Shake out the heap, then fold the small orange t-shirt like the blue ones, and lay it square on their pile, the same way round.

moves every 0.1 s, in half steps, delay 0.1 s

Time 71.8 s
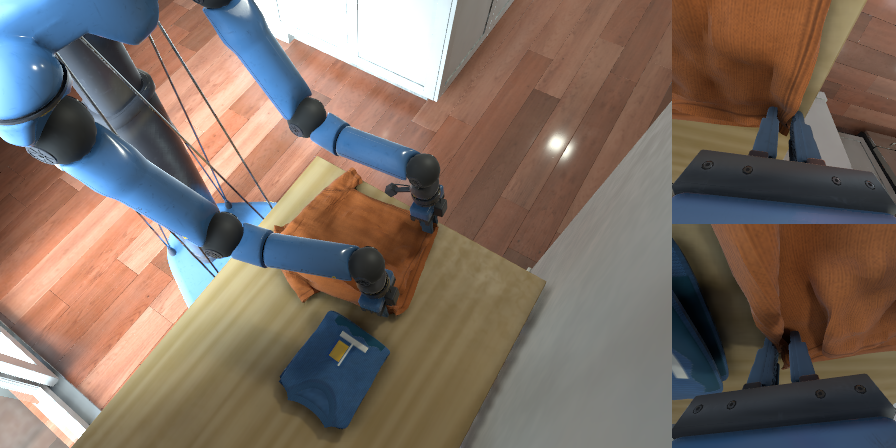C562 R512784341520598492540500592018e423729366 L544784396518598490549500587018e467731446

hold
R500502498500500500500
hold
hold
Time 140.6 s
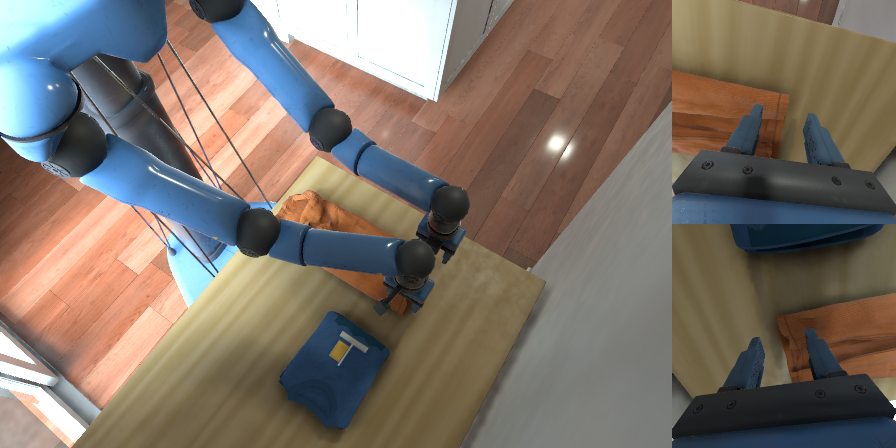C562 R523768341499600500417499555053e446716360 L542768370500600501583500445053e483715423

hold
hold
hold
hold
R493498505500504498500
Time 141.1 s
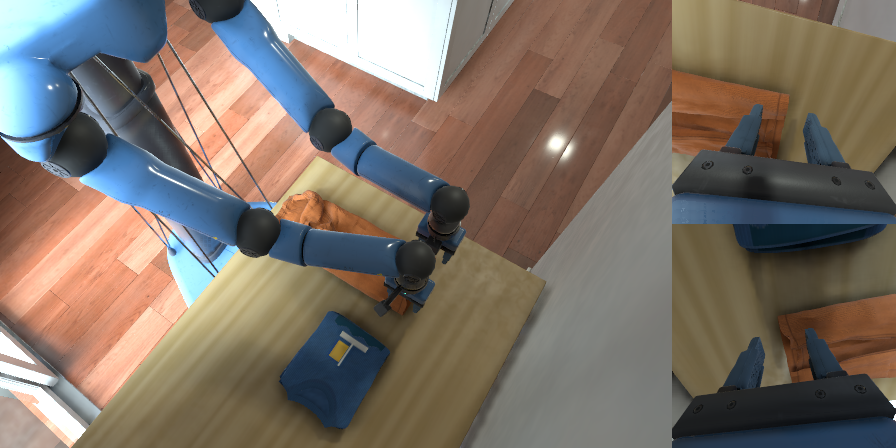C562 R523768341500600501417500555053e446716360 L542767370500600500583500445053e483715423

R483498511502510498500
R480498513502514498500
R478496514501518496500
R474496516503520495500
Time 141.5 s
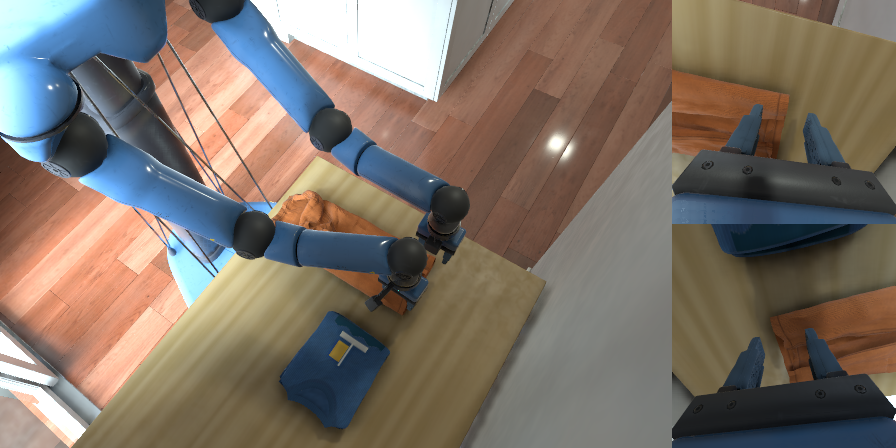C562 R519767343503600501423501564053e441722362 L542768370500600500583500445053e483715423

R473496518505520495500
R471496519505520495500
R467496519503522495500
R467496521503526495500
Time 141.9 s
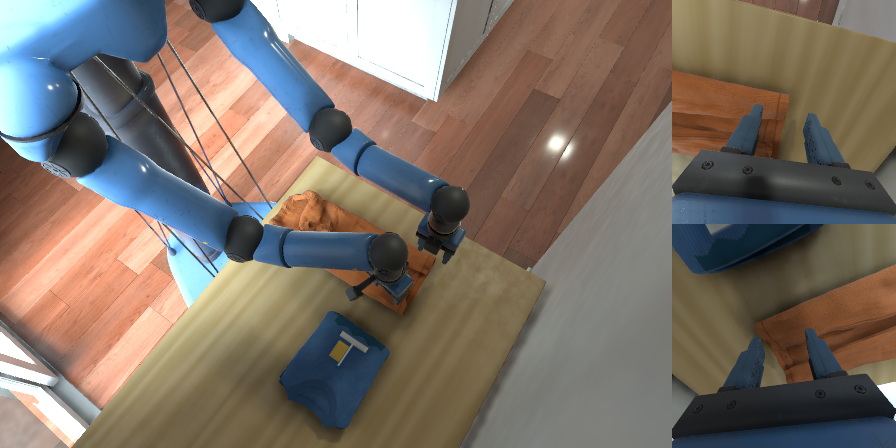C562 R513767347507600504432502574053e436728363 L542768370500600500583500445053e483715423

R465496524505526495497
R465496524505526495500
R463496524505528495500
R464496526505528493500
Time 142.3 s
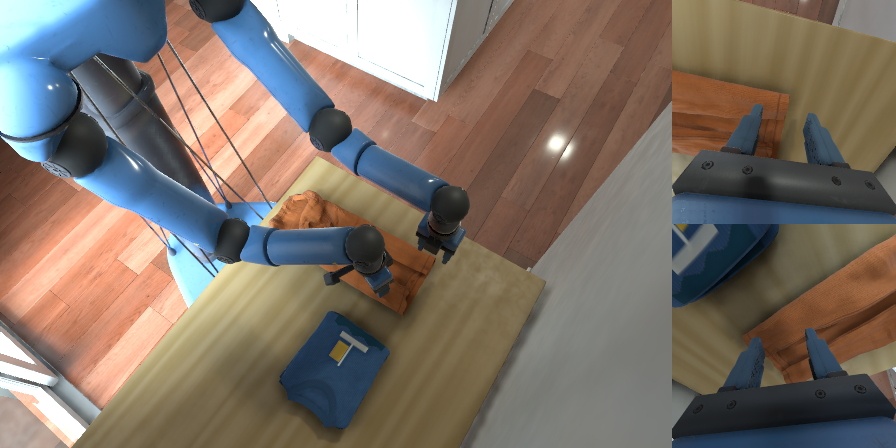C562 R505765352513599505452501588050e425738366 L542768370500600500583500445053e483715423

R462494526505528493500
R461494524507528495500
R461496524507528495500
R461496524505530493500
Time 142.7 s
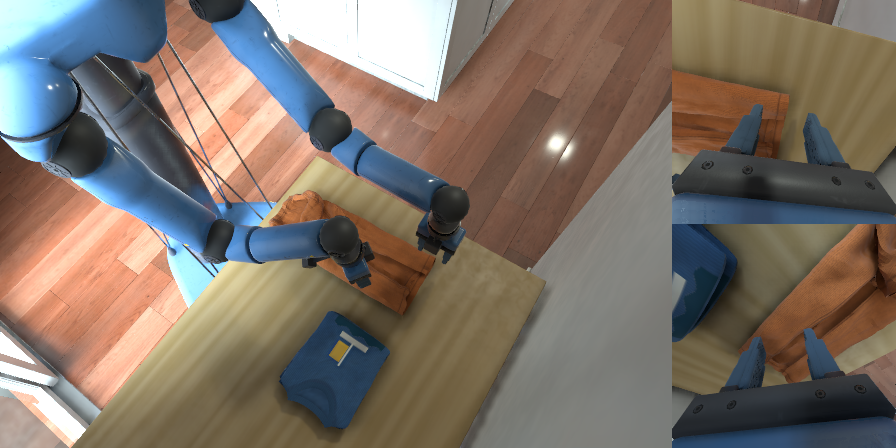C562 R497764357518598506470499595050e418743369 L542767370500600500583500445053e483715423

R461494524505530493497
R461494524505528495500
R463496524505528495500
R463496524505528493500
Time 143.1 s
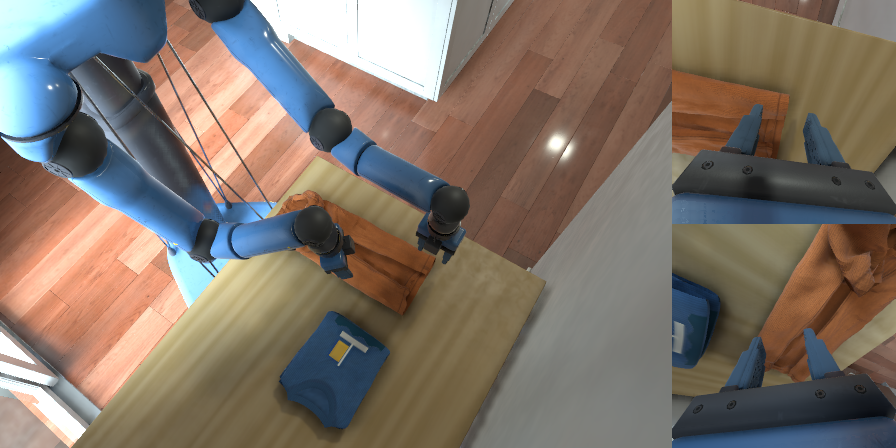C562 R488763363525597505492497600050e408748372 L542767370500600500583500445053e483715423

R465496522505526493500
R467496519505526495500
R467496521503524495500
R469496519503522495500
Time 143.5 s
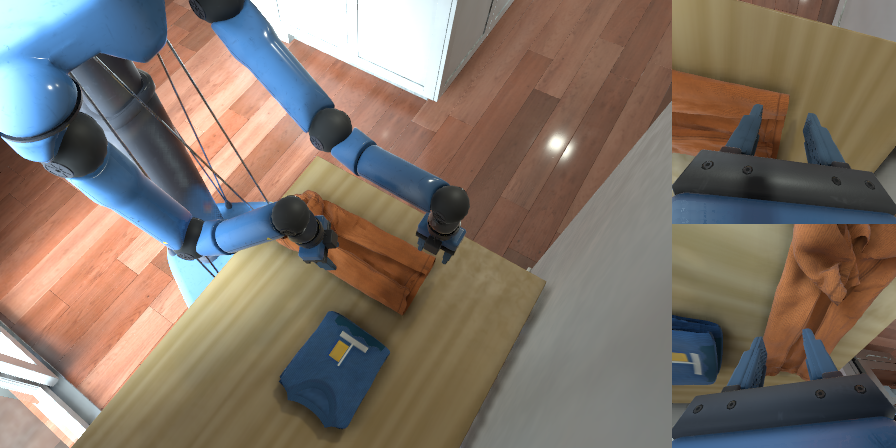C562 R481762367530595503513493599047e399751375 L542767370500600500583500445053e483715423

R470496517503522495500
R474496516503520495500
R476496516503518495497
R478496514504516497500
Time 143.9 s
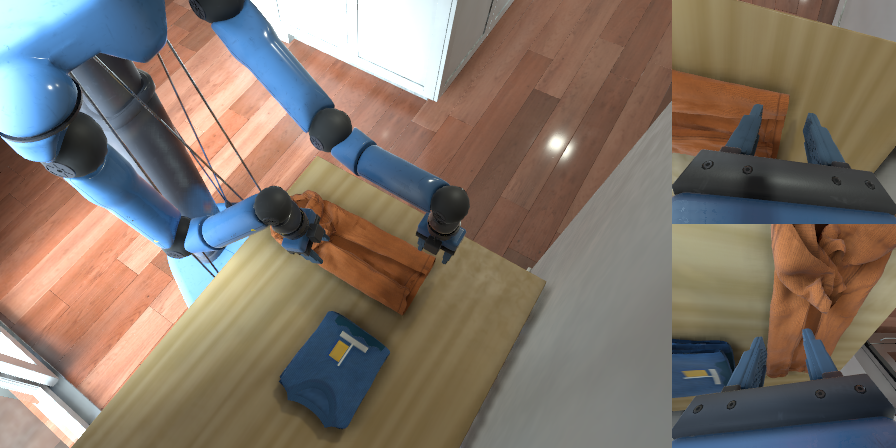C562 R474761371534594500528490595047e391753377 L542767370500600500583500445053e483715423

R479496511504514497500
R483498509502512498500
R487498508502510498500
hold
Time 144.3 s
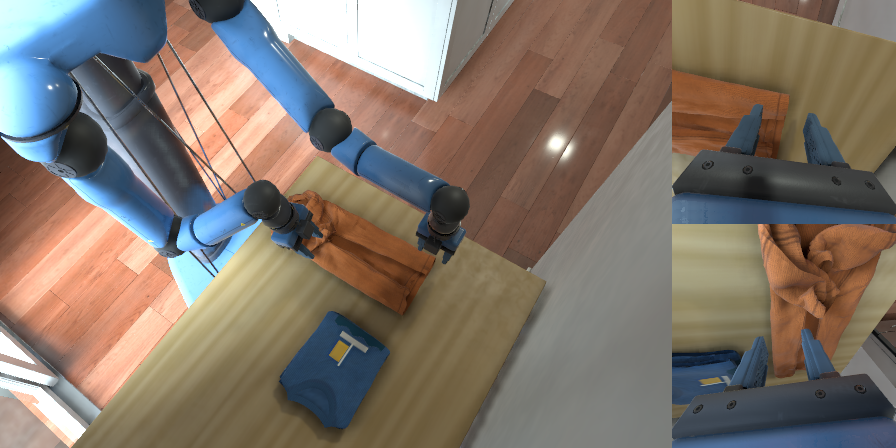C562 R470761373536593498538487592044e385754378 L542767370500600500583500445053e483715423

hold
R500500500500500500500
hold
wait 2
R498500498 L481500511497500496497
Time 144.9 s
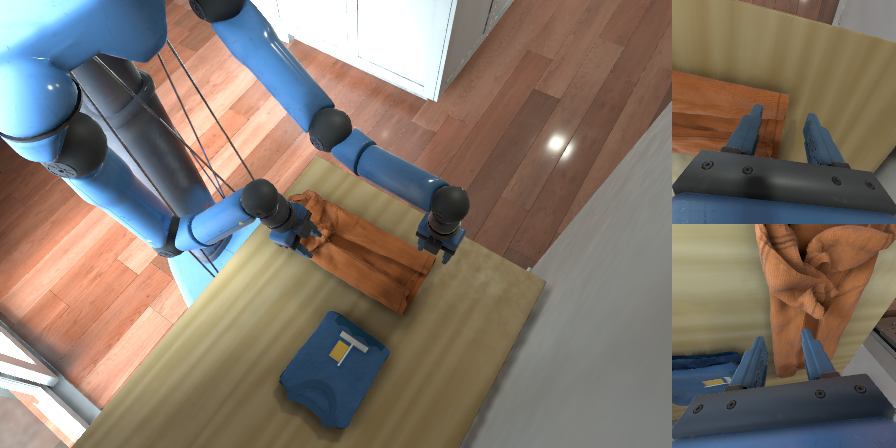C562 R469761374537593498539486591044e384754378 L542768370500600500583500445053e483715423

R497500496 L463500524495500495500
R495500497 L449500534495500493500
R495498495 L439500540495500491500
R495498493 L430502545495500491483
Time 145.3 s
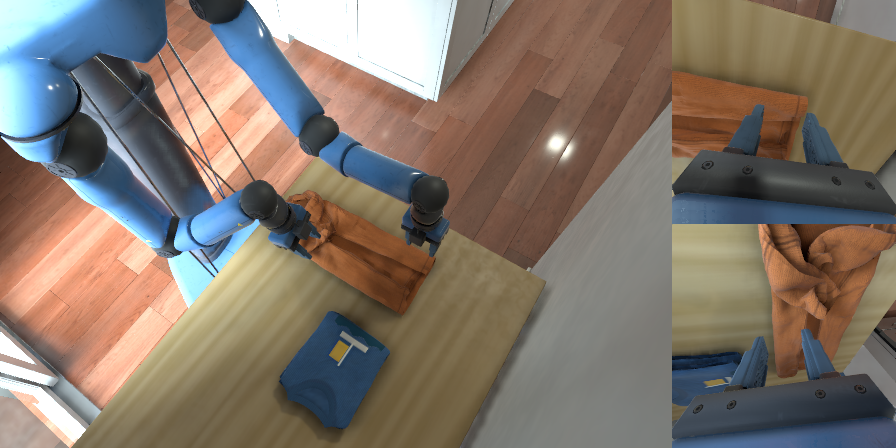C562 R469761373536593498539486591044e384754378 L534767375505600497583494445050e475726428

R495500493 L425500550493500491474
R493500493 L421500553492500489500
R493498491 L420500555492500489491
R493498491 L418500555492500489500
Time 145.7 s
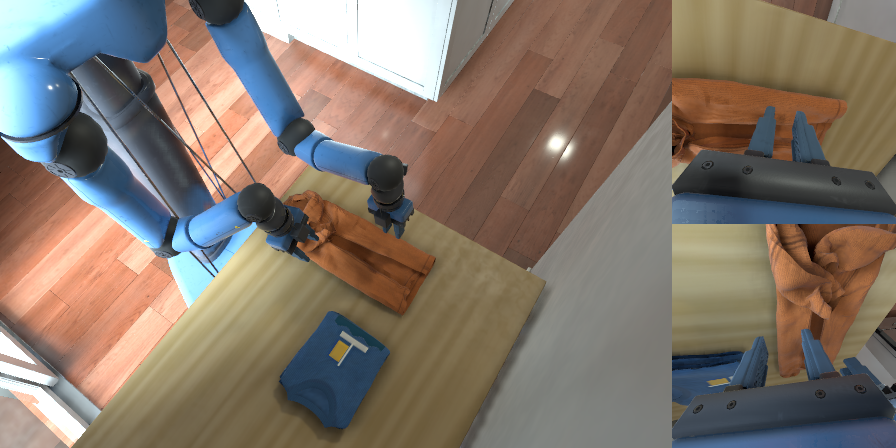C562 R468761371537593498539486591044e383755378 L517767386514599491582483446017e459742440

R495500493 L417502553492500489493
R495500493 L421502551492500489500
R495500493 L425500550492500489500
R495500493 L430500545492500489500
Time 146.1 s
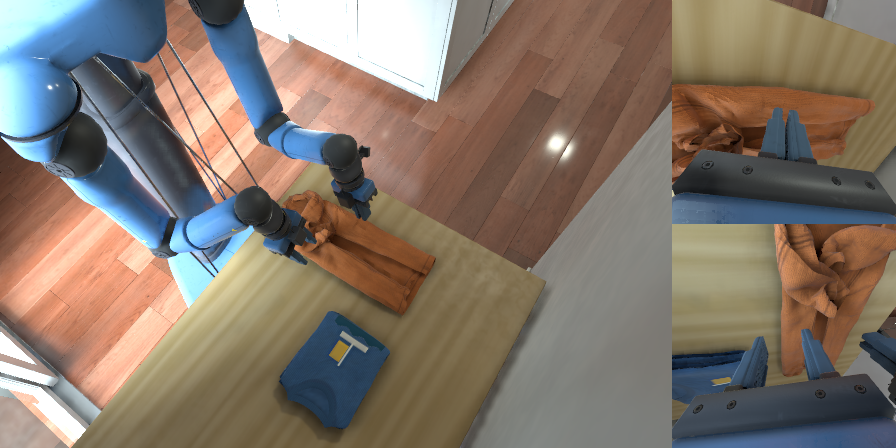C562 R466761369537593498539486591044e382755378 L499767398523596484580472447007e442752456

R495500493 L439502540494500489493
L448502532495500491500
R497500496 L460502527495500493500
L471508519495500495500
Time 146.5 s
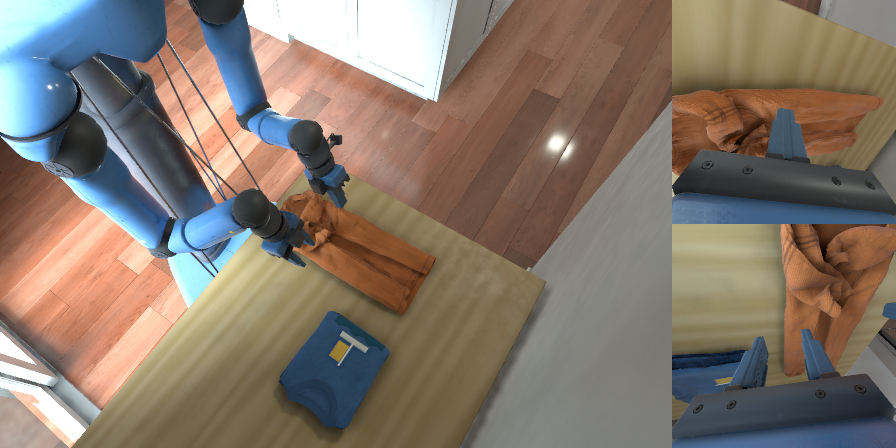C562 R466761368537593498539486591044e381755378 L486768406531593479578463449000e428755470

L476516514495500495500
L481522511497500494500
L483528511497500494500
L483528509497500496500
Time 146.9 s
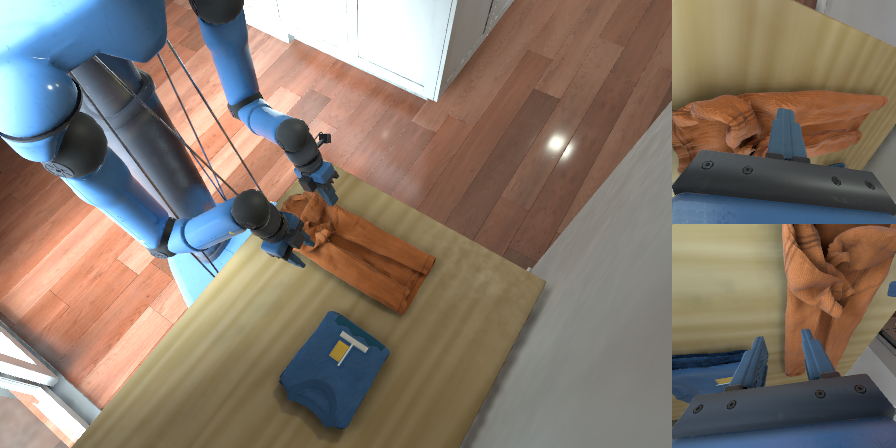C562 R465761368536593498539486591044e381755378 L481771409535591477576458450000e421755480

L481524509498500498500
L478518512
L474514514
L472510515
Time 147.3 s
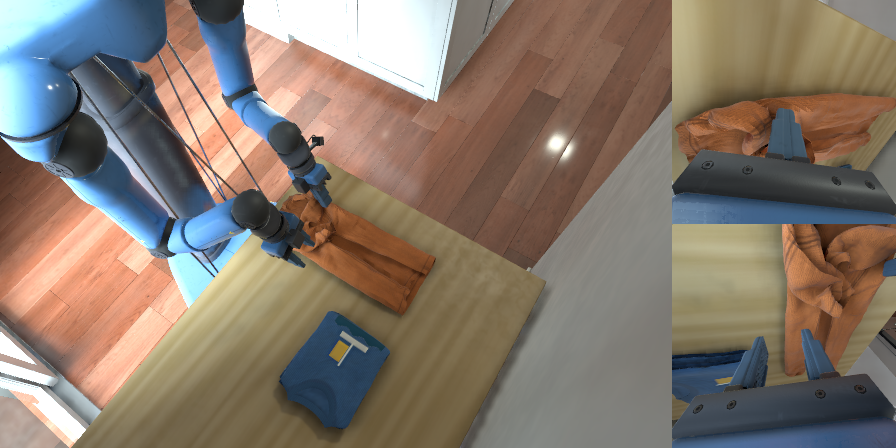C562 R465761368537593498539486591044e381755378 L476776411536590476575456451000e416753488

L472508515
L476506512
L479508509
L483510507
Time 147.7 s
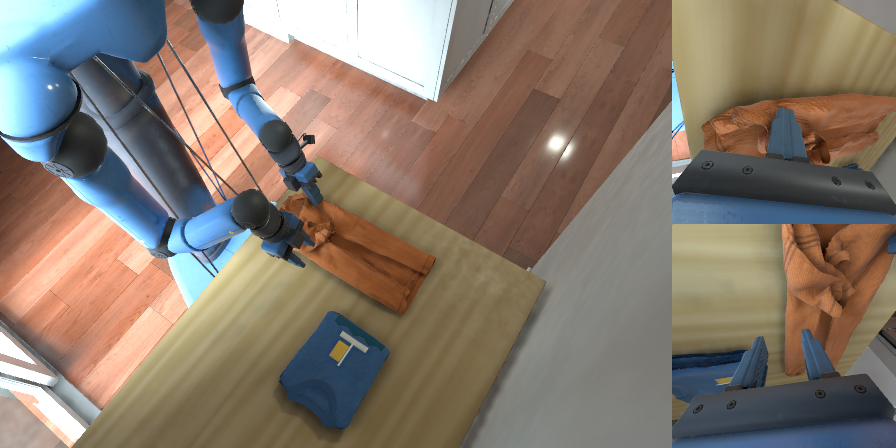C562 R465761368537593498539486591044e381755378 L470778414536590475575456451000e414752495

L486512504
L489514506
L491514505
L492512503
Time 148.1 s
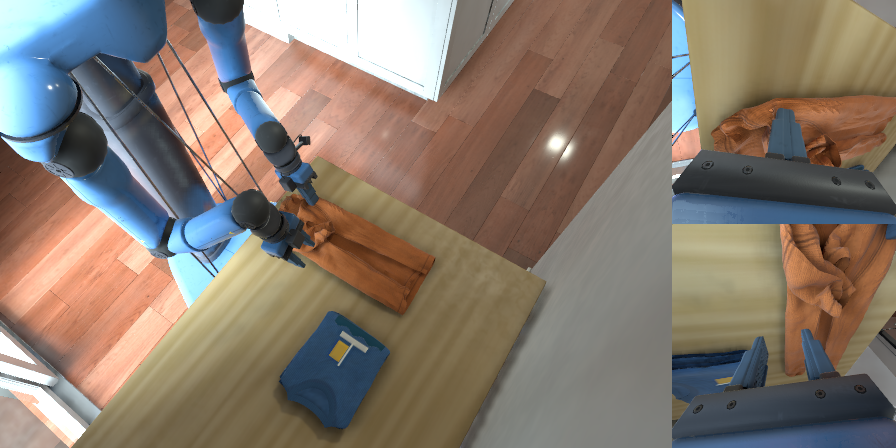C562 R465761368537593498539486591044e381755378 L468781415536590476575456451000e413750499

L494508503
L496506501
hold
hold
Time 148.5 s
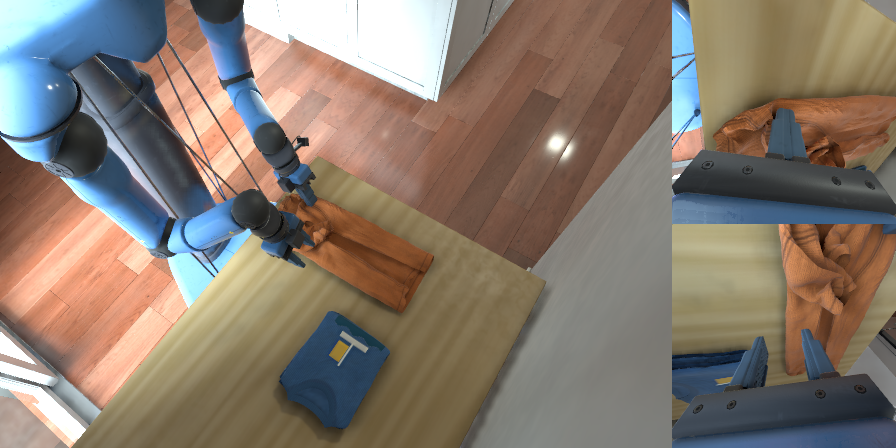C562 R465761368537593498539486591044e381755378 L467783415536590475575456451000e413750500

L500504500500500500500
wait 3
L504492501500500498500
L507478503
L509466503497500496500
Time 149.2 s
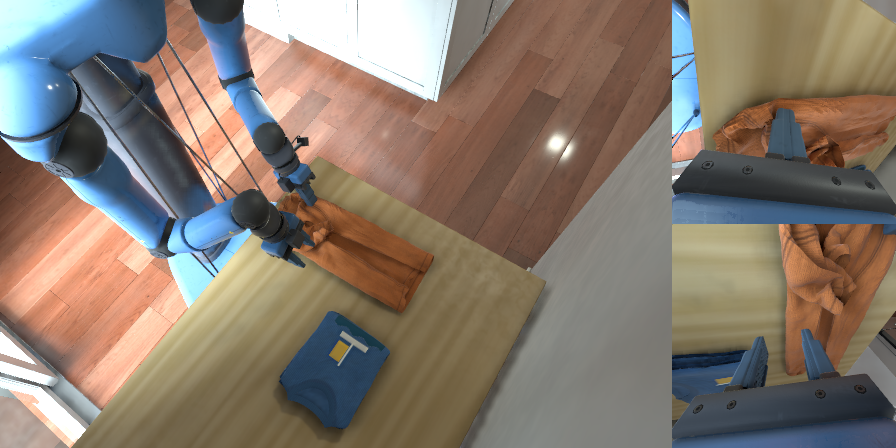C562 R465761368537593498539486591044e381755378 L467782416537589475575455451000e413750501

L510460502497500494500
L512458502
L514460502497500496500
L518466501497500496500
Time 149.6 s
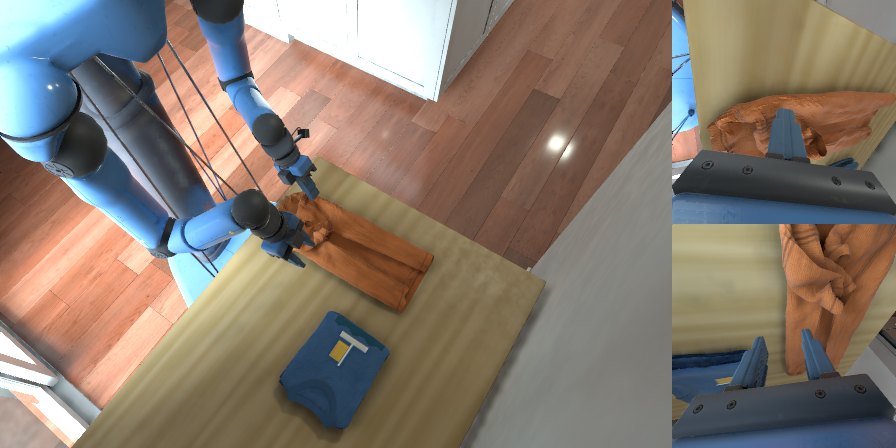C562 R465761368537593498539486591044e381755378 L469774416540588474573453451000e413750499

L522472501499500496500
L527480502
L531486503502500502500
L535486505
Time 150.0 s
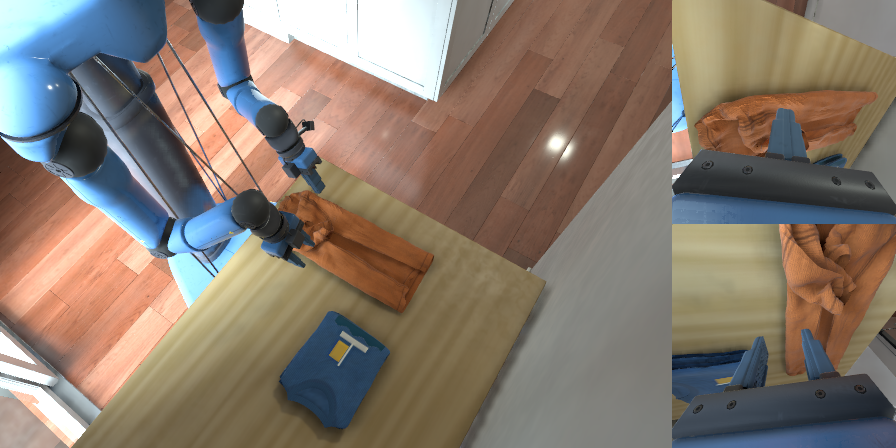C562 R465761368537593498539486591044e381755378 L474768417542587473572450452000e413751495

L536486509503500504500
L531488507
L523492506
L513496504
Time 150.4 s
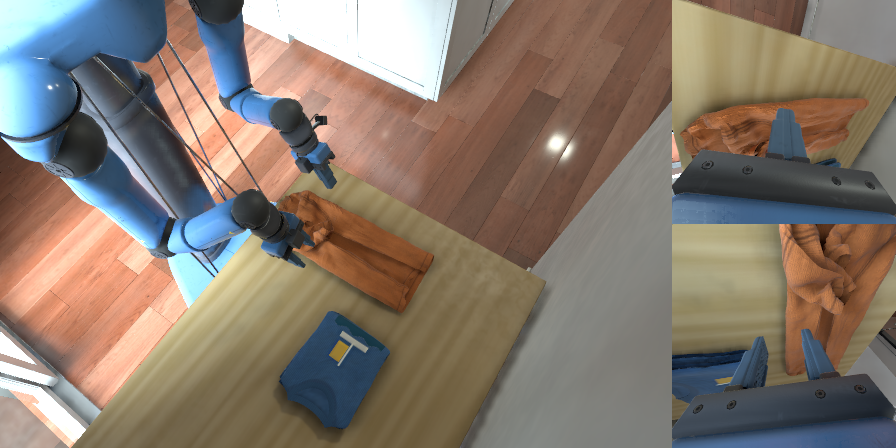C562 R465761368537593498539486591044e381755378 L481765418539588474573453451000e414753487

hold
hold
hold
R503504506500504502493 L509500493503500504510
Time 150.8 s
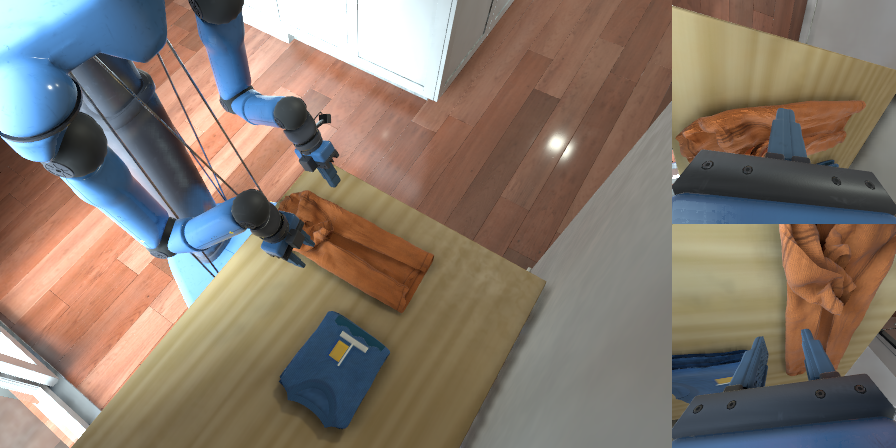C562 R465761368537593498539486591044e381755378 L483764419540588474573453451000e415754485

R506508511499506504482 L520500487503500506508
R510510515499506506500 L529502481503500506500
R513512516499508506470 L535502478505500505510
R511514519497510509500 L539502476505500507500
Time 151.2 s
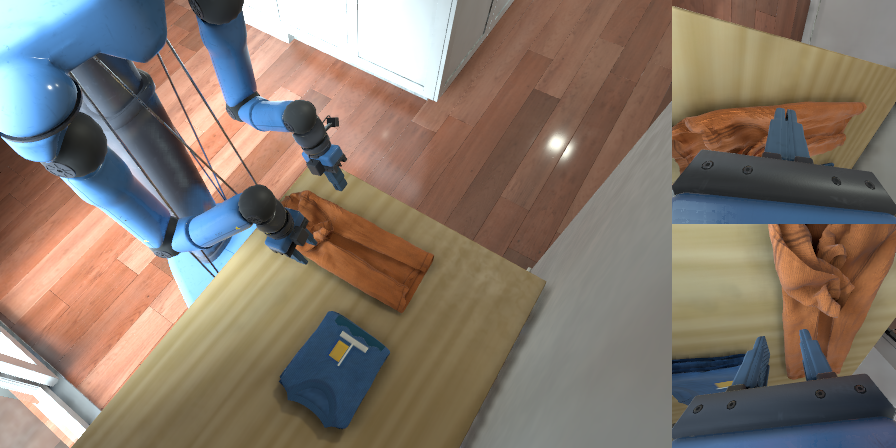C562 R467763370533594496543488589033e383755378 L488765416536590476575457450008e419755480

R511514521497510509481 L542500473505498507507
R514516522499508506500 L546500473505498507500
R514516522499508506495 L548502470505500509508
R514514522499506506500 L552502468505500509500
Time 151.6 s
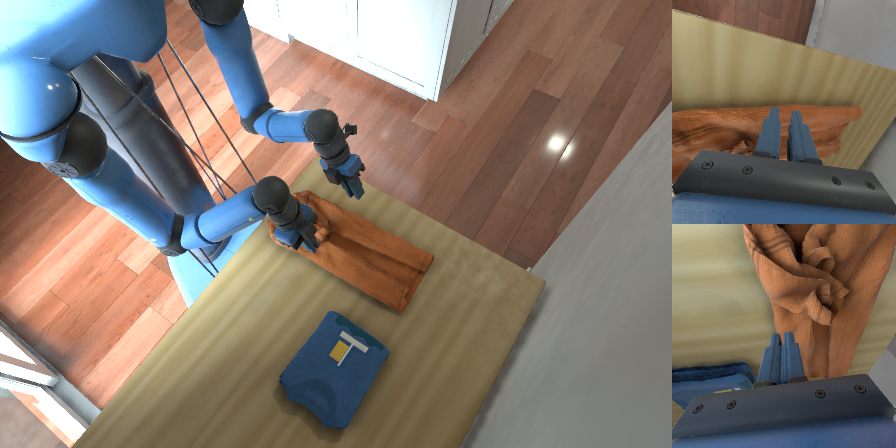C562 R470766375527596492550493586000e387754379 L498765410531593480578463449019e430755468

R514514522 L553500465505500509506
R511514521 L553500465507500509500
R509512521500500500500 L555502465507500509505
R509512521 L555502465506500511500
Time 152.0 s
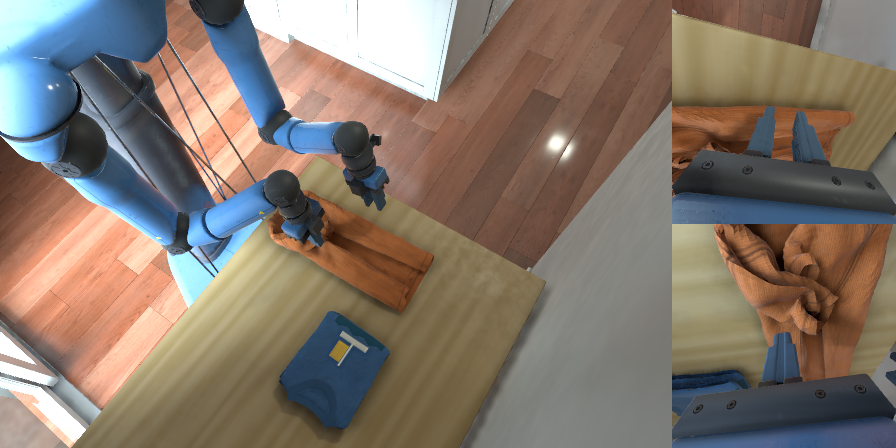C562 R473770380525597491552494585000e389754380 L510765402523596485580472447030e444752457

R510512523 L555500465506500511505
R510514523 L557500465507500509500
R507512521 L555500465507500509506
R505512519 L553500465505500509500
